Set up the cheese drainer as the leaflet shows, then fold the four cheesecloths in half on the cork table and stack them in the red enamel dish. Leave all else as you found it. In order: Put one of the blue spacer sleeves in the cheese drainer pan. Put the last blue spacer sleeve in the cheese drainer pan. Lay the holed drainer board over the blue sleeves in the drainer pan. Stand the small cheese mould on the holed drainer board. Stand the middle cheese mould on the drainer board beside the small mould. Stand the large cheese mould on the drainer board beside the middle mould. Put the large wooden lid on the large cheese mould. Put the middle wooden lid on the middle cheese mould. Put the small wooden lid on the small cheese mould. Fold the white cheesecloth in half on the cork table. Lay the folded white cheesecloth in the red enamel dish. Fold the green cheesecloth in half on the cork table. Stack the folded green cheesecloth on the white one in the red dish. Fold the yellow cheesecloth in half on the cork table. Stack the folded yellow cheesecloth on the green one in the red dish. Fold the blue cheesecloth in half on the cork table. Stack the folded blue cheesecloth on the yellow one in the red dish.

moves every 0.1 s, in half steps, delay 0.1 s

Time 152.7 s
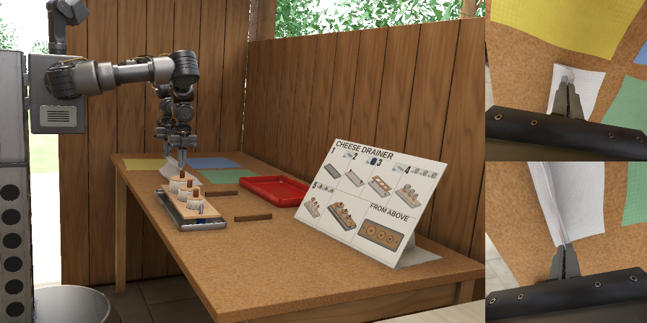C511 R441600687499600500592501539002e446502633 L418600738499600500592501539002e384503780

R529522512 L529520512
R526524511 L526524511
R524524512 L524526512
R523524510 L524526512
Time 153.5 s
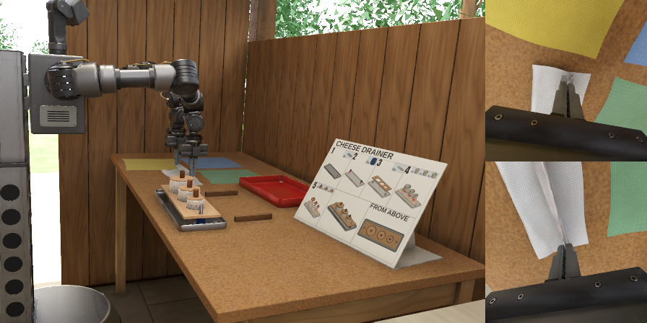C511 R452609692499600500592500539002e446510639 L429609743499600500592501539002e387511776

R518518508 L516518509
R513514506 L514514508
R508510503 L509510505
R505504502 L505504502
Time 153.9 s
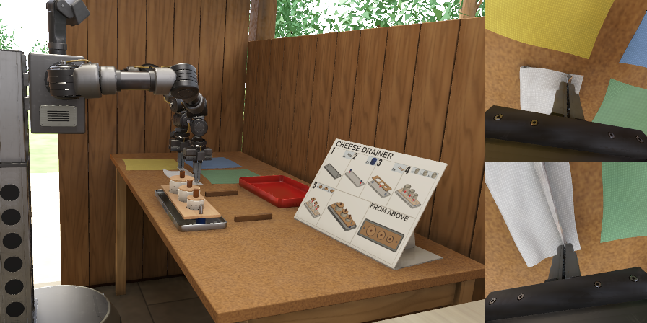C511 R456614694500600500592500539002e445513642 L433614744500600499592501539002e388514774

hold
hold
hold
hold
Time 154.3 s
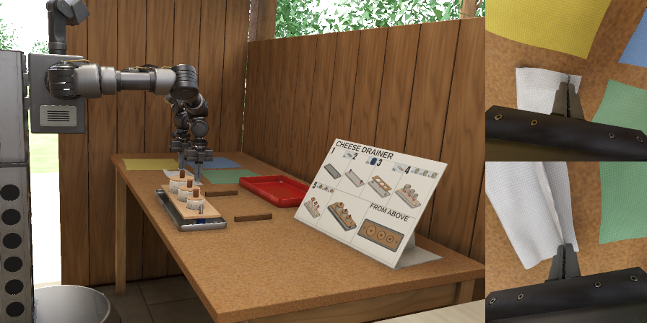C511 R457614694500600500592500539002e445514642 L433614745500600500592500539002e389514774

hold
hold
R495502498 L496502500
R490504495 L492504497
